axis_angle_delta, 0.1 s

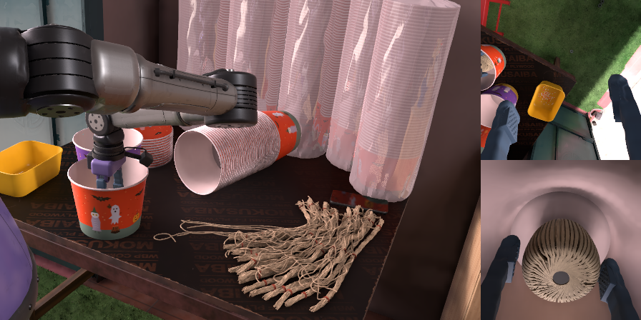R 426 -355 58, 0 0 -100, -87 50 0, 88. L 444 -29 447, 0 0 -100, 0 100 0, 100. Camera -610 -257 659, 84 -33 -42, -33 -94 8

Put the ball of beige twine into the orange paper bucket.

right position: 0.0 0.0 0.1; rotation: -0.73 0.69 0.00 0.1; gripper: 9.0
left position: 0.0 0.0 0.0
